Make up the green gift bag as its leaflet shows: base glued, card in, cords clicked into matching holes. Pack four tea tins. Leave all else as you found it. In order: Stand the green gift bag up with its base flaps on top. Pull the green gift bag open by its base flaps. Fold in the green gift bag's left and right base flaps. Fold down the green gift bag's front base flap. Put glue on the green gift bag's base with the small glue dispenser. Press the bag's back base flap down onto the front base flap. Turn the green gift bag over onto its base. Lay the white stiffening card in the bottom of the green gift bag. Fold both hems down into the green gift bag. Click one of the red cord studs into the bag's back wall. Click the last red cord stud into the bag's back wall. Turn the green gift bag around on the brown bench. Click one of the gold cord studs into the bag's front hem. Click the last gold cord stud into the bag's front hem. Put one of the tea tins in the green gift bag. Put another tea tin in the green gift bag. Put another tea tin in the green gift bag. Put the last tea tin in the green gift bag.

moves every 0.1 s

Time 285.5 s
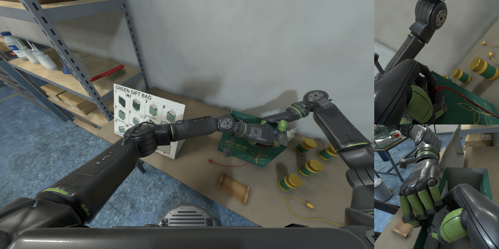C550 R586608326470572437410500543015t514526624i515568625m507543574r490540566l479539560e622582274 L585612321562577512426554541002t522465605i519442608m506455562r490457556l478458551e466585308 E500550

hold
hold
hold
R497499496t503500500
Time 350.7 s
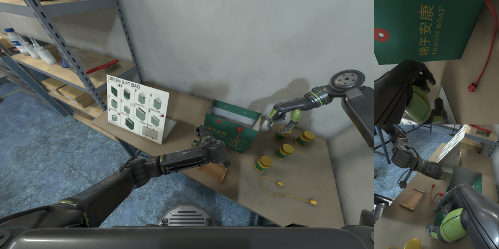C550 R589594328480590461410500544015t515526624i515568625m506544574r490540566l479540560e629572268 L513637344437571531457502410017t517475606i517431607m507456574r490460566l478461560e459609292 E500550

L499524500500491503500e515492505
L499507499500497501500
hold
hold
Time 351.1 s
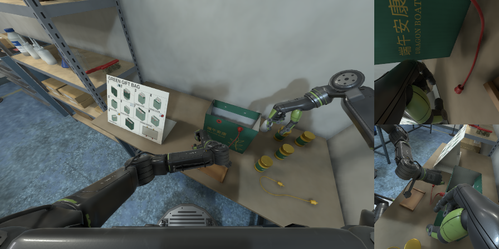C550 R589594328480590461410500544015t515526624i515568625m506544574r490540566l479540560e629572268 L513643344432569525465500406017t517475606i517431607m507456574r490460566l478461560e462607293 E500550

hold
hold
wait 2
L500499500
hold
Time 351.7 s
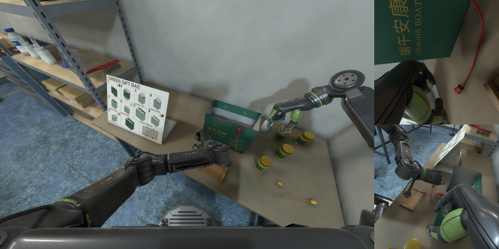C550 R589594328480590461410500544015t515526624i515568625m506544574r490540566l479540560e629572268 L513644345433569525465500406017t517475606i517431607m507456574r490460566l478461560e462607293 E500550

hold
hold
L498514497500502500500e498498503
L496529496501504501500e496501501
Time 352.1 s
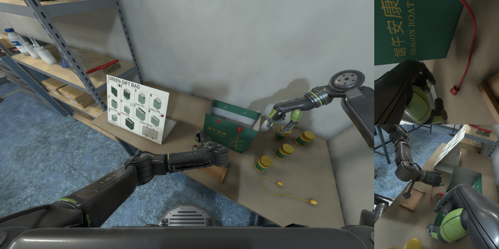C550 R589594328480590461410500544015t515526624i515568625m506544574r490540566l479540560e629572268 L513648344433569527463500407017t517475606i517431607m507456574r490460566l478461560e462607293 E500550

L496528497e498504497
L498519498
L499508499
L499501499
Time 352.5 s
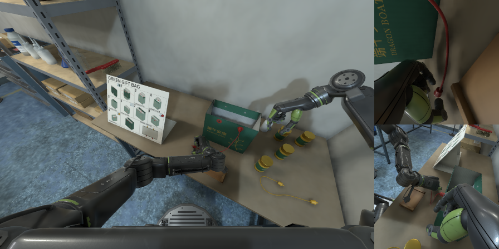C550 R589594328480590461410500544015t515526624i515568625m506544574r490540566l479540560e629572268 L512655344433568528461500408017t517475606i517431607m507456574r490460566l478461560e461608292 E500550

hold
L499499499
hold
L499501499
L499502499
L500503499
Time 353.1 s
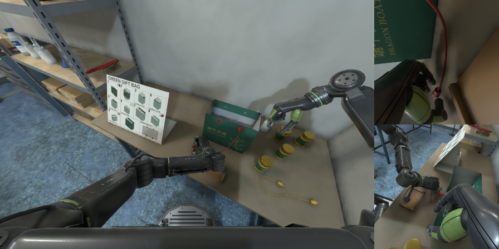C550 R589594328480590461410500544015t515526624i515568625m506544574r490540566l479540560e629572268 L512656344433568528462500408017t517475606i517431607m507456574r490460566l478461560e461608292 E500550

L499503499
L499503499
L499503499
L499499499
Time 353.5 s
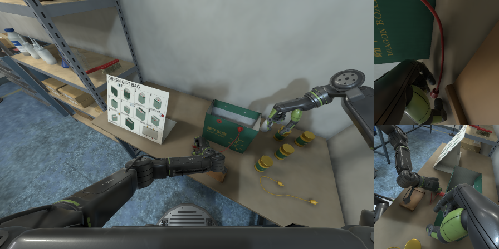C550 R589594328480590461410500544015t515526624i515568625m506544574r490540566l479540560e629572268 L512657344433568529462501408017t516475606i517431607m507456574r490460566l478461560e462609292 E500550

Lt501500501i500500501
hold
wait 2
Lt501500500
Lt501497500i500503500
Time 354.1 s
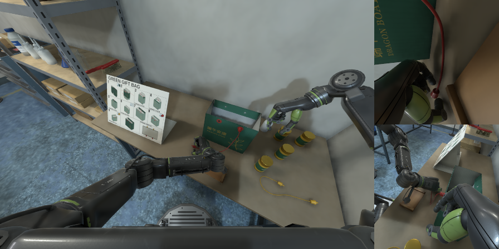C550 R589594328480590461410500544015t515526624i515568625m506544574r490540566l479540560e629572268 L512657344433568528461500408017t516475606i517431608m507456574r490460566l478461560e462609292 E500550

L498499499t501497499i501504499m500500499r500500499l501500499
L497499500499500501500t501493498i501507497m500500497r500500497l501500497
Lt501490497i501509496
Lt501493498i501506498m500500497r500500497
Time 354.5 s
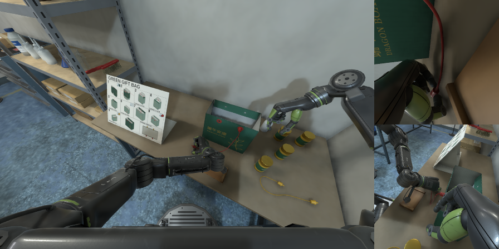C550 R589594328480590461410500544015t515526624i515568625m506544574r490540566l479540560e629572268 L512657344432568527461499408004t518467604i518440605m507456571r490460563l479461557e461609292 E500550

Lt501495499i501504499m500500497r500500497l501500497
Lt500506502i499494503m500500502r500500502l500500502
Lt499507502i498493503m500501504r500500502
L499499499t499508502i498493503
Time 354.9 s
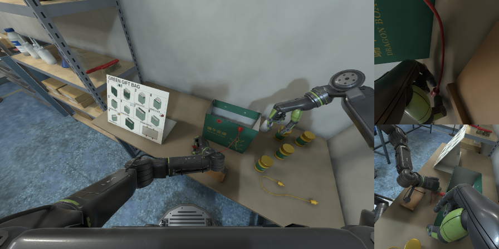C550 R589594328480590461410500544015t515526624i515568625m506544574r490540566l479540560e629572268 L512657344432568528461499408011t517471606i517435608m507457573r490460564l479461558e461609292 E500550

Li499497501r500500502l500500502
Lt500500501
Lt500498500
L499499499501500499500
hold
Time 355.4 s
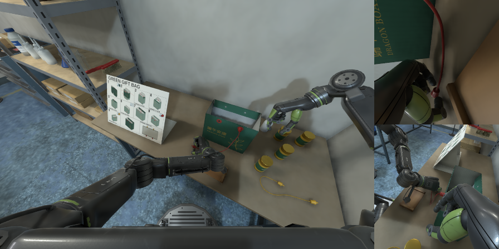C550 R589594328480590461410500544015t515526624i515568625m506544574r490540566l479540560e629572268 L512657344433568528461500408012t517472607i517433608m507457574r490460566l479461560e461609292 E500550

Li500501500
Lt501499500
hold
hold
hold
hold
hold
hold
hold
hold
Lt501500500
hold
hold
Lt501500500
hold
hold
hold
hold
hold
hold
Lt501501500
hold
hold
hold
hold
hold
hold
Lt500500501
hold
hold
hold
hold
hold
Lt500501501
hold
hold
Lt501501501
hold
hold
hold
hold
Lt501501500
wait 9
Lt500501500
hold
hold
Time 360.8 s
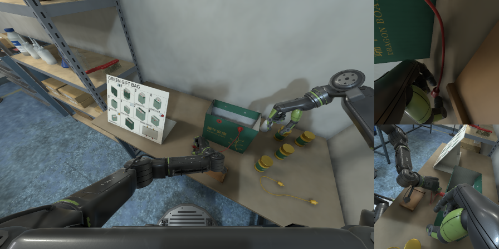C550 R589594328480590461410500544015t515526624i515568625m506544574r490540566l479540560e629572268 L512657344433568528461500408012t517472606i517434608m507457574r490460566l479461560e461609292 E500550

hold
hold
L499498500i500501500
Lt501500500
Lt500499500
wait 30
Lt500499500i500502499
Lt500496499i501505498m500500498r500499499l500500498
Lt500499500i500502499m500499500r500499500l500500499
Lt500496499i500504499m500499498r500499498l500500498
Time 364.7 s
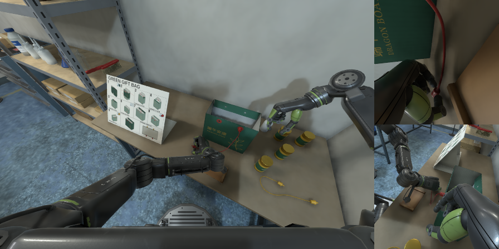C550 R589594328480590461410500544015t515526624i515568625m506544574r490540566l479540560e629572268 L512656344433568528461500408006t517468606i518439607m507456573r491459565l479461558e461609292 E500550

Lt500501501i500498501m500500501r500500501l500500501
hold
hold
Lt500496500i500504500
hold
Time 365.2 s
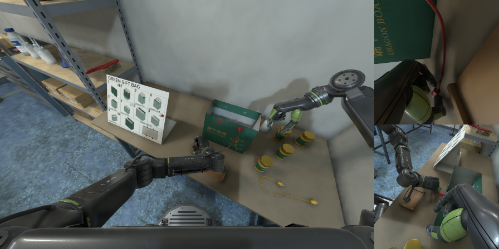C550 R589594328480590461410500544015t515526624i515568625m506544574r490540566l479540560e629572268 L512656344433568528461500408006t518468607i518438608m507457574r491460566l479461560e461609292 E500550

Li500505500
Lt500497500i501505500
Lt500501499i500501499
Lt500499498i500503498m500500498r499500498l500500498
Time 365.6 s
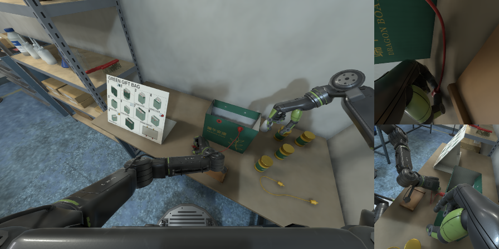C550 R589594328480590461410500544015t515526624i515568625m506544574r490540566l479540560e629572268 L512656344433568528461500408003t517467606i518441608m507457574r491460566l479461559e461609292 E500550

Lt501496497i501504497m500500497r500500497l501500497
Lm500500497
Lt501495498i501505498m500500497r500500497l501499497
Lt500495498m500500497r500500497
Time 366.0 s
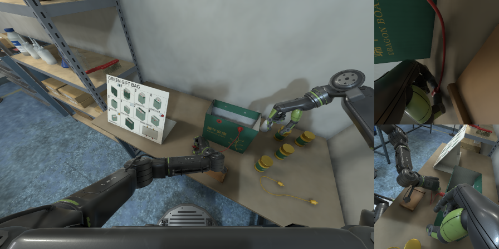C550 R589594328480590461410500544015t515526624i515568625m506544574r490540566l479540560e629572268 L512656344433568528461500408002t518466606i519441607m507457570r490460562l479460556e461609292 E500550

Lm500500497l500500498
Lm500500497r500500497l500500498
hold
R495499502 L499495499t500494498i501506497m500500497r500499497l500499498
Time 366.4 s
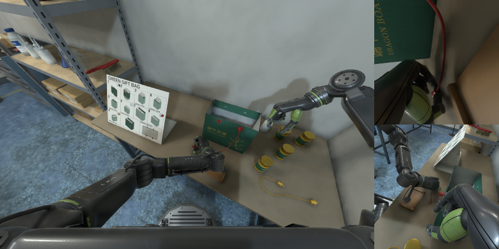C550 R589594328480590461410500544015t515526624i515568625m506544574r490540566l479540560e629572268 L512656344433568528461500408002t518466606i518441608m507457567r490460559l479460554e461609292 E500550

R488499507499500501500 L499488499i501507497m500500497l500499498
R483499511497500501500 L499478499t500493497r499499498
R482498512497500501500 L499466499m500499498r499499498
R482498511498500501500 L500456499l500499499e500486514
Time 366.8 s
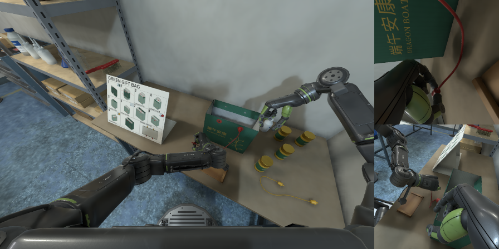C550 R582594333479588457410500544015t515526624i515568625m506544574r490540566l479540560e625574274 L512645344433569528461500408002t518466606i518441608m507456563r490458557l478459552e460607294 E500550

R483499511498500501500 L501450499e501476522
R483499511498500501500 L501455498500504499500e495477521
R483499511498500501500 L500468497500511496500t501493497m500499499r500499499e483483516
R482499511498501501500 L499478496500515494500e475489511
